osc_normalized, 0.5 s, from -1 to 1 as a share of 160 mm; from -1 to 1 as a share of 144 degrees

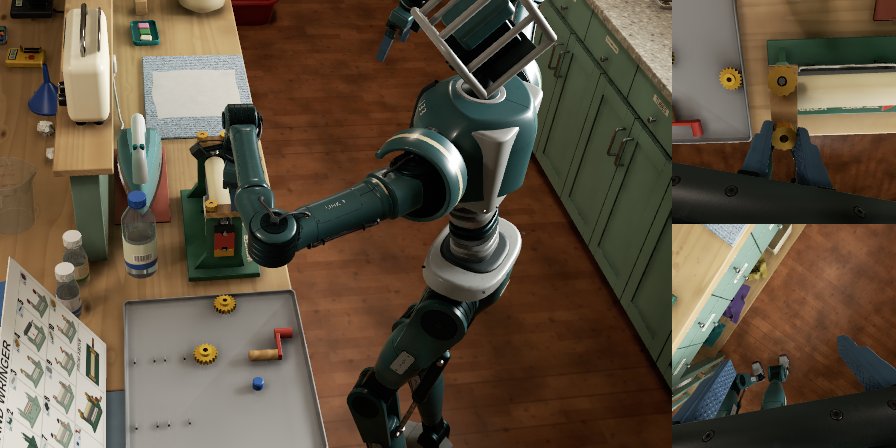R 356 -288 1193, 26 1 -96, 0 -100 -1, 110. L 407 299 1067, 1 0 -100, 44 -90 0, 24. Base. Camera -415 1521 2286, 33 -68 -65, -86 -50 9

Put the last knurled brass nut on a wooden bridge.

[0.000, 0.000, 0.000, 0.000, 0.000, 0.000, -1.00, 0.000, 0.001, 0.002, 0.004, 0.004, -0.342, 0.75, 0.000, 0.000, 0.000]
